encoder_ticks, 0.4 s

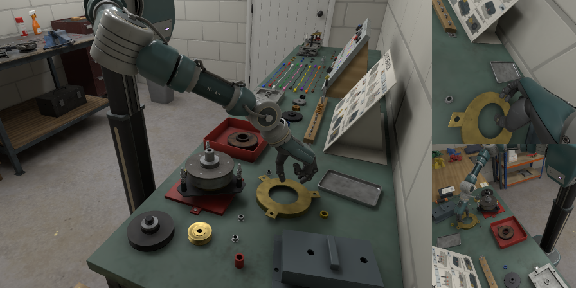R joints 82 46 -114 78 83 -25 9, 631 -207 64, -2 -3 -100, 87 49 -4, 35, tips 15 21 124, 24 71 125, 6 71 125, -10 41 66, -22 40 59. Torso joints 828. Base. Camera 713 -849 534, -37 78 -51, 91 42 -2
2980,2572,755,2938,2988,1759,2155,35,15,21,124,24,71,125,6,71,125,-10,41,66,-22,40,59,828,0,0,2048

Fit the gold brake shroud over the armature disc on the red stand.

2871,2504,968,2783,3264,1517,1487,35,15,22,124,24,72,125,6,71,125,-10,41,66,-21,40,59,826,0,0,2048
